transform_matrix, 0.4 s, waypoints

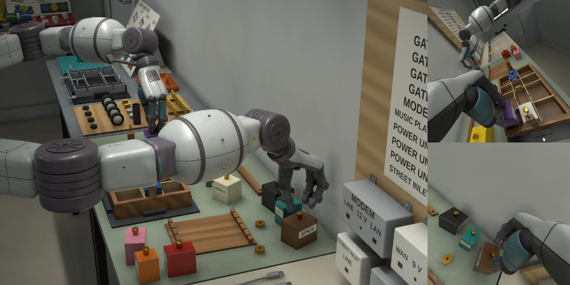R 980 -393 962, 0 0 -100, 98 17 0, 31, tips 22 32 153, 33 84 154, 9 84 154. L 741 92 1015, 0 0 -100, -17 99 0, 7, tips 21 -42 153, 34 -68 155, 9 -69 155. Base. Camera 363 -1605 1708, 29 87 -40, 95 -32 -2
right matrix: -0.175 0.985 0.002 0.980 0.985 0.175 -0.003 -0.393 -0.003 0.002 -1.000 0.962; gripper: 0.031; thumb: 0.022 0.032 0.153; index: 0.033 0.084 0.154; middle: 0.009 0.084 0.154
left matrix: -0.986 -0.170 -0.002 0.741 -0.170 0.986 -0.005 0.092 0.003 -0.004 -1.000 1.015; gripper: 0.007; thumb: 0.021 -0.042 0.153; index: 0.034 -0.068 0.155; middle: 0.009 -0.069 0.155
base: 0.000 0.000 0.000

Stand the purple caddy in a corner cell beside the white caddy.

right matrix: -0.171 0.985 0.000 0.980 0.985 0.171 -0.006 -0.392 -0.006 -0.001 -1.000 0.962; index: 0.034 0.084 0.154; middle: 0.009 0.084 0.155
left matrix: -0.985 -0.170 -0.040 0.739 -0.170 0.985 0.002 0.092 0.039 0.009 -0.999 0.994; gripper: 0.000; thumb: 0.022 -0.047 0.152; index: 0.033 -0.066 0.153; middle: 0.009 -0.067 0.154
